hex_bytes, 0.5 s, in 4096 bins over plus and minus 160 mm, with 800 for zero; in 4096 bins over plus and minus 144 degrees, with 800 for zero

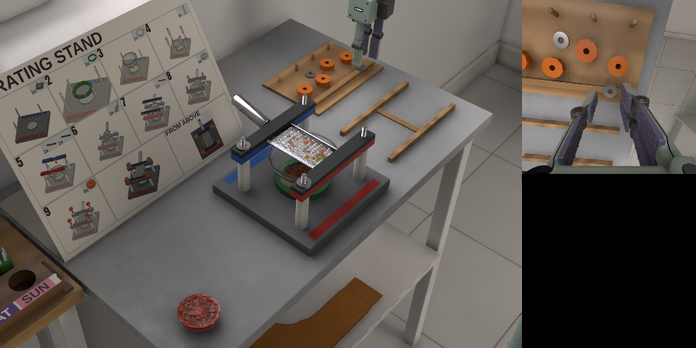R 213 827 1247, 0 100 0, 58 0 81, 34. Base. Camera 882, 0 68 73, 100 0 0

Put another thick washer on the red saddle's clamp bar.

80F819911800800800B77800800800
